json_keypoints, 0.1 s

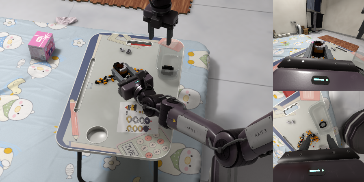R 480 -347 526, 0 0 -100, -95 32 0, 57. L 598 -211 487, 67 -74 -5, -74 -67 -1, 37. Camera 340 879 1568, 13 -67 -73, -99 -16 -2
{"right": {"points": [479.6, -346.8, 646.0, 516.5, -359.2, 526.2, 443.6, -334.2, 525.9]}, "left": {"points": [517.4, -122.6, 493.0, 577.3, -230.3, 486.6, 619.3, -191.9, 487.0]}}

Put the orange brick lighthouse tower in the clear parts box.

{"right": {"points": [517.3, -305.8, 653.9, 552.5, -325.0, 534.0, 482.8, -286.5, 533.8]}, "left": {"points": [517.6, -122.5, 493.0, 581.1, -226.8, 486.7, 615.7, -195.3, 487.1]}}
